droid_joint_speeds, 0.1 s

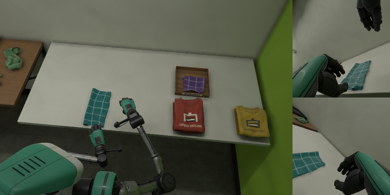R joints 39 56 -26 112 56 -44 11, 593 -197 981, 42 23 -88, 79 40 47, 22, tips 15 28 124, 21 66 125, 4 65 126, -13 66 122, -28 68 109. L joints 58 2 -92 95 -34 -115 101, 480 -71 889, 71 18 -68, -59 -36 -72, 22, tips 15 -28 125, 21 -65 125, 4 -65 125, -13 -66 121, -27 -68 109. Torso joints 231. Base. Camera -207 -373 2262, 57 3 -82, 9 -100 2

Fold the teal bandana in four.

[-0.11, 0.00, 0.04, 0.09, -0.16, 0.06, 0.14, 0.74, 0.001, -0.030, 0.000, -0.003, 0.019, -0.002, 0.000, 0.030, 0.000, 0.000, 0.030, 0.000, 0.000, 0.030, -0.006, -0.02, 0.17, 0.03, 0.18, -0.06, 0.09, -0.10, 0.74, 0.001, 0.031, 0.000, 0.000, -0.030, 0.000, 0.000, -0.030, 0.000, 0.000, -0.022, -0.006, -0.001, -0.031, 0.000, 0.000, 0.000, 0.000, 0.00]
